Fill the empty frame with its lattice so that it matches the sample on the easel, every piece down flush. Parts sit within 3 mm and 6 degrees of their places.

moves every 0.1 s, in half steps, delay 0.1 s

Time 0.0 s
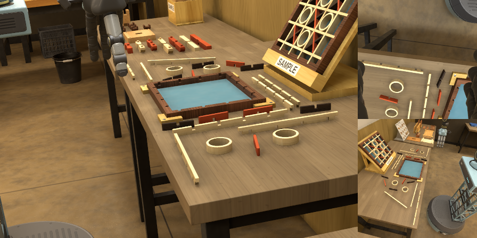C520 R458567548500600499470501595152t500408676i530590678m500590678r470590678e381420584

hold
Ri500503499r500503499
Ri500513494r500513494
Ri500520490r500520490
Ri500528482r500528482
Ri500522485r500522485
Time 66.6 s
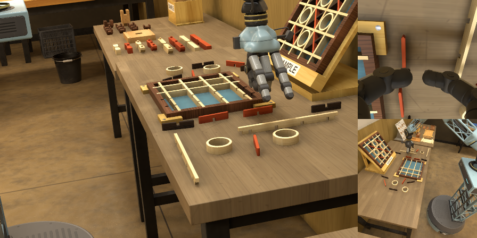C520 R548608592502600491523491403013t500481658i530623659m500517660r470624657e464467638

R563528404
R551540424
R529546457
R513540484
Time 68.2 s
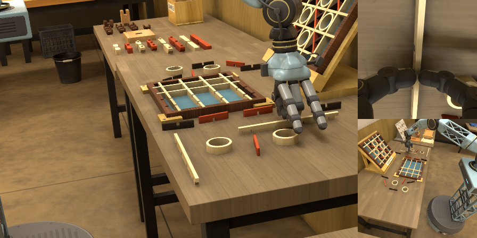C520 R561621573502600491523491403001t500487658i530625657m500511661r470625657e470494623

Rt500501499i500498502m500497498r500498502
Rt500501498i500494505m500496497r500495505
Rt500502498i500493506m500495497r500493506
R500494500i500494505r500492506
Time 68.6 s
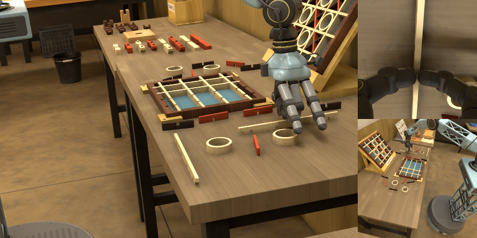C520 R561621573502600491523491403001t500486658i530620661m500510660r470621660e470494623

R500472500i500493505m500496498r500494505
R495450505i500494504r500493505
R474440528i500495504r500493505
R447448553t500503498i500494504r500497502
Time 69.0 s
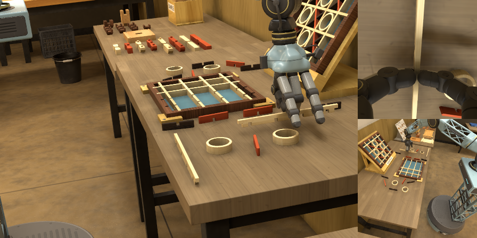C520 R559613575503600491523491403001t500486658i530613666m500510660r470612667e468486625

R431462574r500497502
R423478583i500498501r500497501
R419492584i500498501
R419498584
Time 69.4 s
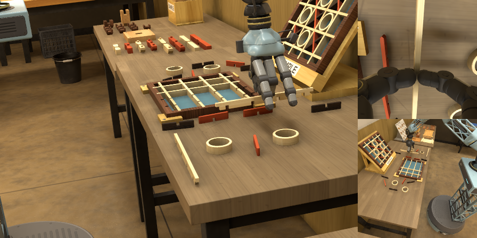C520 R546608589503600491523490403001t500486658i530609669m500510660r470609669e464469634

R419500584
R421500585
R421502585
R421506583
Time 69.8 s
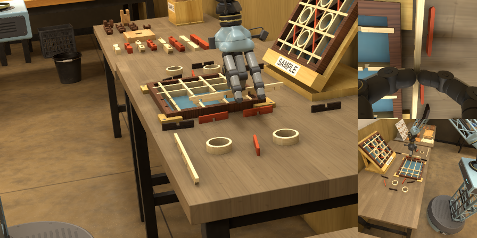C520 R527609609503600491523490403001t500486658i530608669m500510660r470608669e457453647

R429512576
R439518566
R459524543
R477528524
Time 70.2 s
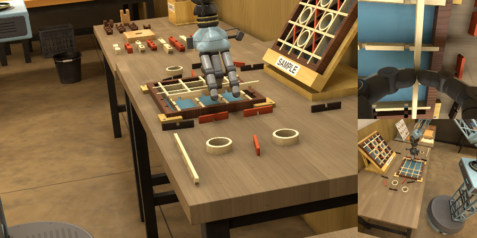C520 R515611622503600491523491403001t500486658i530608669m500510660r470608669e454448654

R493520507
R498508502
R500498500500498500500
hold
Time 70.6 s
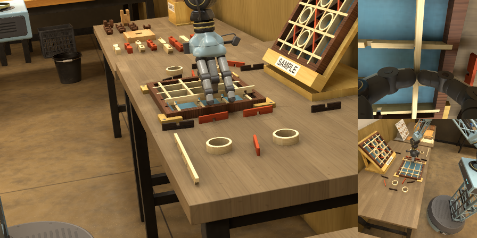C520 R514615623503600491523491403001t500486658i530608670m500510660r470608669e455449655

hold
R500500500
R500500500500502500500
R500504500
R500510500
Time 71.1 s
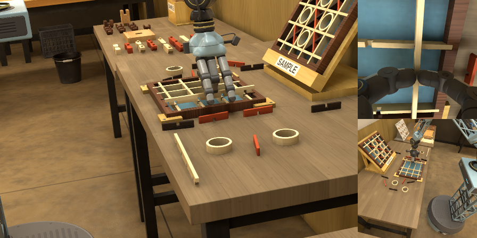C520 R514615623503600491523491403001t500486658i530608670m500510660r470608669e455449655

R500512500
R500512500
R500512500
R498512500
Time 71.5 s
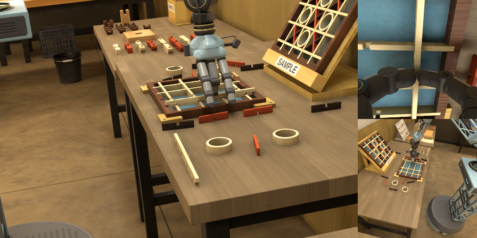C520 R514617623503600491523491403001t500486658i530608670m500510660r470608669e456451655

R500512500
R500512500
R500510500
hold
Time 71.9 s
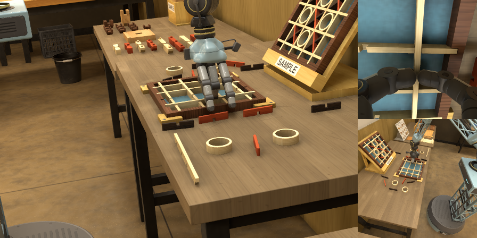C520 R514619623503600491523491403001t500486658i530608670m500510660r470608669e457453655

hold
Rm500496499r500500501
R500498500t500501499m500498499
Rt500499500m500500499r500499500
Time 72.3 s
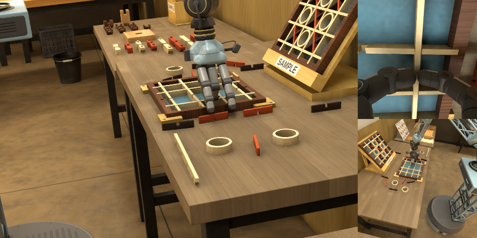C520 R514620623503600491523491403001t500486658i530608670m500510660r470608669e457453655

R500496500m500501500r500499500
R500496500t500499500
R500496500t500498500i500503498m500503500r500504498
R498494500t500495500i500510493m500506500r500510493
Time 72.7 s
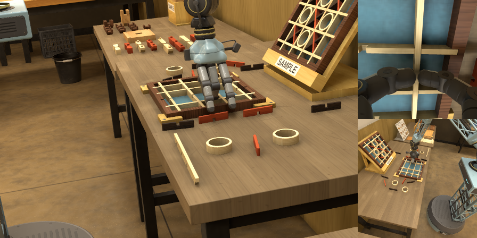C520 R514619623503600491523491403002t500486658i530608670m500511660r470607669e457453655

R499486496500498500500i500513491r500512492
R494466477500484500500i500512491r500511492e478472465
R489450451500468500500i500508494r500508494e467458439
R483452417502456500500i500505496r500505496e463460414
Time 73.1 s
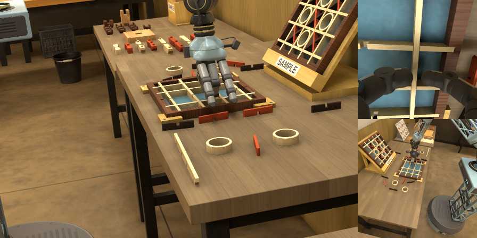C520 R513616622503600491527490404011t500481658i530620661m500516660r470619662e455450652

R481468399502452500500r500504497e466474398
R478486390500450500500i500501499e468488388
R478492390500452500500e468494388
R478494392500452500500i500501499e466500390
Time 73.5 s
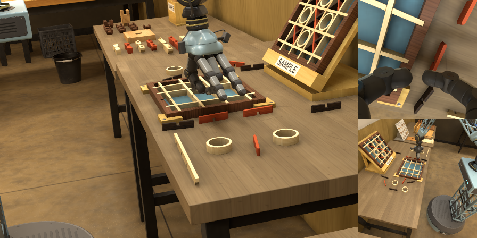C520 R510609603506600492557490418012t500481658i530624658m500517660r470625657e448444633

R478498390500452500500i500502498e464506391
R478500390500452500500e459512393
R478500390502454500500e455514394
R478500392502454500500i500503497e453518395
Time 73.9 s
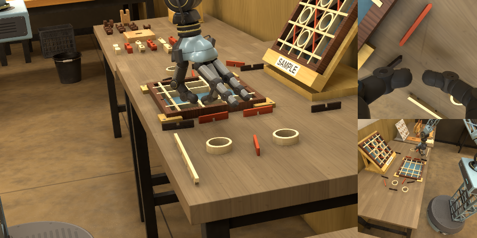C520 R505608580507600494582491443012t500481658i530623659m500517660r470625657e440445611

R476500390500452498500
R476502388500450498500
R475506383500450500500
R476514381500448500500
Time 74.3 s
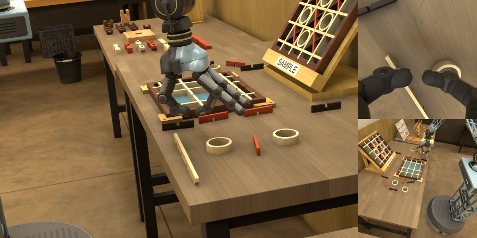C520 R500608557509600497596491475012t500481658i530622659m500517660r470625657e430449589

R480524392500450498500
R482536413500458498500
R488540445500470500500
R496540477498482500500
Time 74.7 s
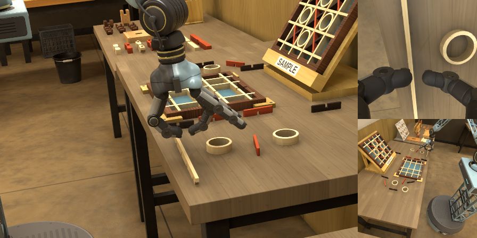C520 R495613535509600501599491510012t500481658i530622659m500517660r470625657e420460570

R501526496
R500510502
R500500502500500500500
hold
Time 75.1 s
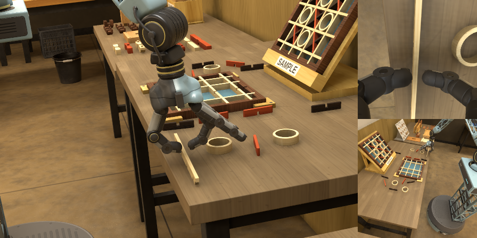C520 R495619532509600501598491518012t500481658i530622659m500517660r470625657e420465567

R500500500
Rt500501500i500502498m500499500
R500508500t500505500m500495500
R500518502
